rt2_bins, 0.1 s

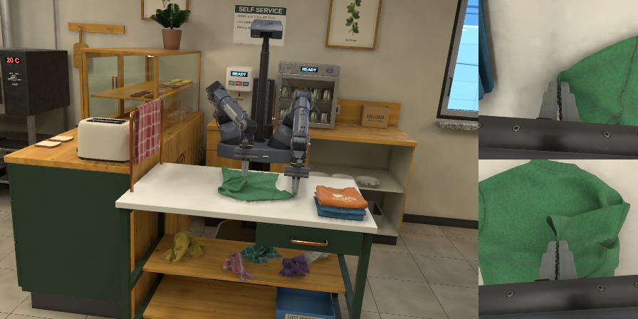R 636 -10 863, 27 3 -96, 12 -99 0, 2. L 660 228 807, 17 0 -99, -2 -100 0, 3. Base. Camera 2509 166 1452, -96 -11 -27, -13 99 6

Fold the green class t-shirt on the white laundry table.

0 128 134 123 128 128 130 255 128 128 128 128 128 128 255 128 128 128
